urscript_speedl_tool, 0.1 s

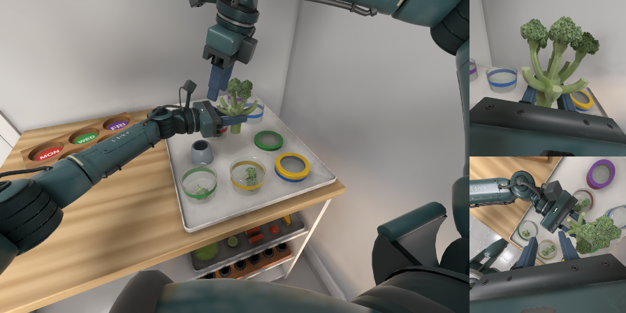R -36 186 406, -28 96 9, 34 1 94, 42. L 14 299 489, 92 10 37, 37 0 -93, 33. Base. Head -21 43. Camera 1263, 0 68 73, 100 0 0

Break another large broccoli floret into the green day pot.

speedl(in_tool([-0.057, 0.199, -0.078, 0.23, -0.31, -0.90]), a=5) # right
rq_move(158) # right
speedl(in_tool([0.000, 0.000, 0.000, 0.00, 0.00, 0.00]), a=5) # left
rq_move(210) # left
set_base([0.000, 0.000, 0.00])
set_head([0.00, 0.00])
